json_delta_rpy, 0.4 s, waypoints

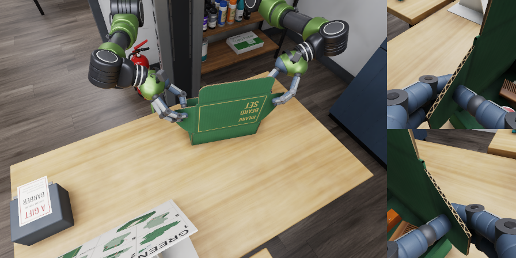R 611 -167 1012, 64 53 -56, 64 -77 0, 0, tips 0 -9 143, 12 3 145, -12 11 145. L 633 113 1013, 55 -61 -57, -74 -67 0, 0, tips 0 9 143, 12 -3 145, -12 -9 146. Base. Camera 1004 -257 1517, -54 17 -82, 28 96 1

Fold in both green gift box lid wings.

{"right": {"position": {"x": -32.0, "y": 15.3, "z": -1.5}, "rotation": {"roll": 0.5, "pitch": -0.7, "yaw": -23.7}, "thumb": {"thumb_x": 0.0, "thumb_y": 23.1, "thumb_z": -14.0}, "index": {"index_x": 0.0, "index_y": -19.9, "index_z": -11.9}, "middle": {"middle_x": 0.0, "middle_y": -19.9, "middle_z": -10.0}}, "left": {"position": {"x": -34.5, "y": -11.1, "z": -1.5}, "rotation": {"roll": -0.7, "pitch": -0.8, "yaw": 23.6}, "thumb": {"thumb_x": 0.0, "thumb_y": -25.4, "thumb_z": -15.6}, "index": {"index_x": 0.0, "index_y": 19.9, "index_z": -11.9}, "middle": {"middle_x": 0.0, "middle_y": 23.0, "middle_z": -12.0}}, "base": {"forward": 0.0, "left": -0.1, "turn_left": 0.0}}
